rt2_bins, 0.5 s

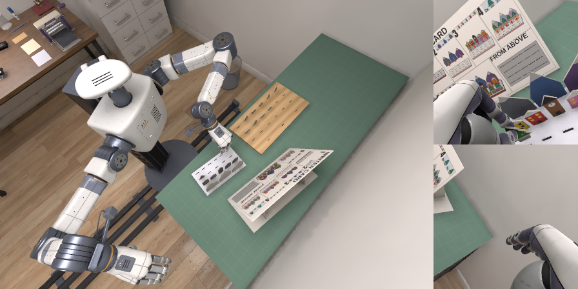R 402 -478 1164, 0 0 -100, 100 0 0, 96, tips 15 -12 123, 21 106 124, 4 106 125, -13 107 122, -28 104 102. L 464 0 940, 9 -6 -99, -90 43 -11, 0, tips 15 -38 124, 17 -52 126, 6 -44 64, -10 -43 56, -22 -42 52. Base. Camera 629 -346 1877, -19 35 -92, 94 32 -8

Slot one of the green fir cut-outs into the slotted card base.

0 128 128 128 128 128 128 0 128 128 128 128 128 128 128 128 128 128 128 128 128 128 128 98 63 97 128 127 124 255 128 128 128 128 128 128 128 128 128 128 128 128 128 128 128 128 128 128
